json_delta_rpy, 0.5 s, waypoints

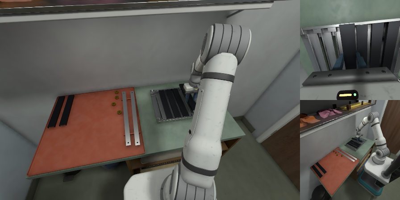R 535 -232 895, -5 0 -100, 3 100 0, 37. Base. Camera 2 135 1519, 67 -13 -73, -19 -98 0

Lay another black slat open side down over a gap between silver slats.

{"arm": {"position": {"x": 1.2, "y": -3.3, "z": -41.7}, "grip": 0.25}, "base": {"forward": -0.2, "left": 0.0, "turn_left": 0.0}}
